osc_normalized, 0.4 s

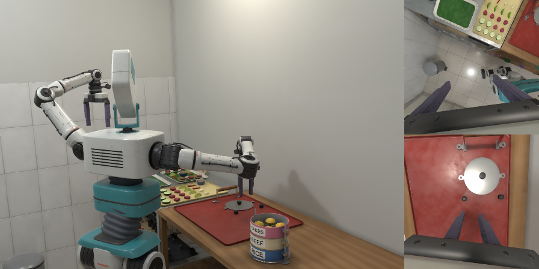R 513 -356 943, 2 3 -100, 73 -68 0, 42. L 299 395 1285, 0 0 -100, 0 -100 0, 128. Base. Camera -1226 -1109 1568, 86 49 -17, 49 -87 -3

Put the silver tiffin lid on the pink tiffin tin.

[0.455, 0.352, -0.180, -0.029, 0.037, 0.230, 0.35, 0.000, 0.000, 0.000, 0.000, 0.000, 0.000, -1.00, 0.000, 0.000, 0.000]
